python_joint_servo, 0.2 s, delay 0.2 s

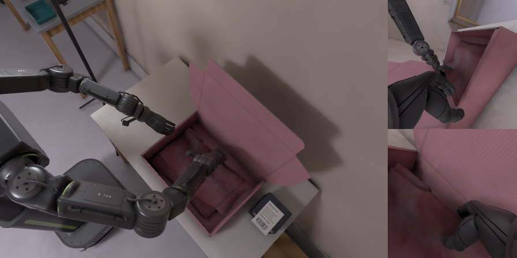R joints 85 60 -123 74 78 -18 29, 579 -436 67, 0 0 -100, 100 1 0, 30, tips 13 17 104, 18 60 105, 3 60 105, -10 60 103, -23 62 91. L joints 53 0 -75 78 36 -41 -24, 517 -208 123, 53 -14 -83, 3 99 -14, 37, tips 13 -14 104, 17 -63 106, 4 -64 105, -10 -65 102, -23 -66 92. Torso joints 743. Base. Camera 246 -564 1140, 32 25 -92, 71 -70 6
right.servo_j([1.488, 1.054, -2.145, 1.289, 1.357, -0.319, 0.504])
right.gripper.move(0.030)
right.move_thumb(0.013, 0.017, 0.104)
right.move_index(0.018, 0.060, 0.105)
right.move_middle(0.003, 0.060, 0.105)
right.move_ring(-0.010, 0.060, 0.103)
right.move_little(-0.023, 0.062, 0.091)
left.servo_j([0.920, 0.003, -1.315, 1.356, 0.635, -0.710, -0.414])
left.gripper.move(0.037)
left.move_thumb(0.013, -0.014, 0.104)
left.move_index(0.017, -0.063, 0.106)
left.move_middle(0.004, -0.064, 0.105)
left.move_ring(-0.010, -0.065, 0.102)
left.move_little(-0.023, -0.066, 0.092)
torso.move(0.743)
base.move(0.000, 0.000, 0.000)

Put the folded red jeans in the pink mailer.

right.servo_j([1.440, 0.984, -2.124, 1.170, 1.510, -0.299, 0.366])
right.gripper.move(0.048)
right.move_thumb(0.013, 0.008, 0.104)
right.move_index(0.018, 0.073, 0.105)
right.move_middle(0.003, 0.070, 0.105)
right.move_ring(-0.010, 0.070, 0.103)
right.move_little(-0.023, 0.073, 0.092)
left.servo_j([0.927, -0.060, -1.429, 1.194, 0.618, -0.562, -0.359])
